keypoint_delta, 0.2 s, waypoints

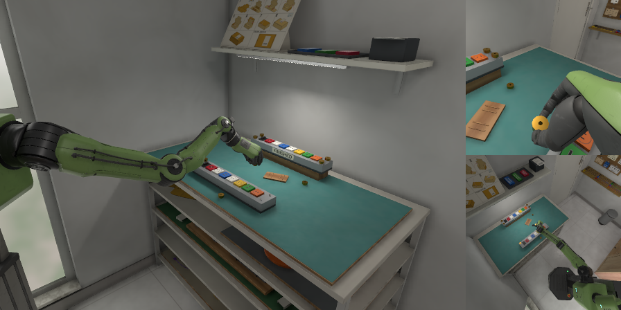R 98 515 1117, 23 89 39, 88 -2 -47, 9, tips 15 30 124, 15 63 125, 6 45 63, -10 42 56. Base. Camera 1483, 1 40 92, 100 -1 0

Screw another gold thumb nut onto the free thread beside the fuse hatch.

R500500501510501495493501504t501514496i502487496m500499501r500500500 B469499549
